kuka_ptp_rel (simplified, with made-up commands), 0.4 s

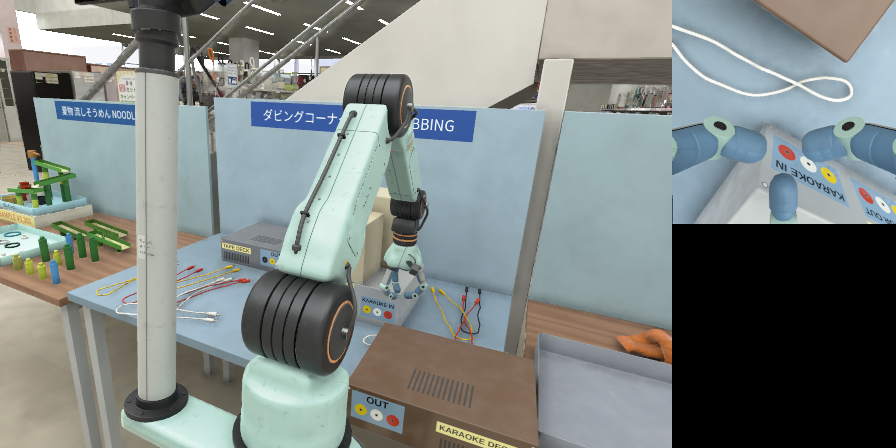R joints -1 30 100 0 43 -93, 501 8 142, 0 0 -100, -6 100 0, 25, tips 0 -20 132, 18 10 133, -18 10 132. Torso joints 295. Base. Camera -430 -239 622, 87 41 -29, 44 -90 4

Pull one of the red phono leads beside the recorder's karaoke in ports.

PTP_REL {A1 9.08, A2 5.17, A3 -11.46, A4 1.19, A5 6.70, A6 -14.17}
GRIP(25.5)
